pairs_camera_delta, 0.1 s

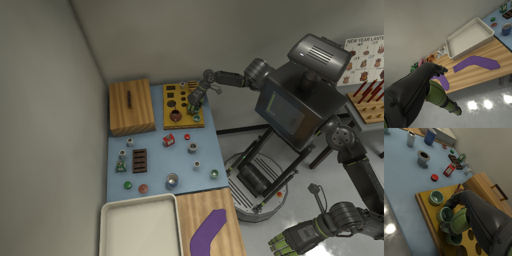R 24 -112 1479, -2 56 83, -77 53 -37, 37, tips 15 19 124, 24 71 125, 6 71 125, -10 43 56, -22 42 51. L 319 368 825, 1 55 84, 94 -30 18, 96, tips 15 12 123, 21 -106 124, 4 -106 125, -13 -107 122, -28 -104 102. Base. Camera 1236, 0 -54 -84

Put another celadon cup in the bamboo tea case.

R: position x=+0 y=+3 z=+3 grip=-15 thumb thumb_x=+1 thumb_y=+16 thumb_z=-3 index index_x=-1 index_y=-7 index_z=-1 middle middle_x=+1 middle_y=-6 middle_z=-1 ring ring_x=+0 ring_y=-1 ring_z=+0 little little_x=+1 little_y=-1 little_z=+0 | L: position x=+0 y=+0 z=+0 | base forward=+0 left=+0 turn_left=+0.0
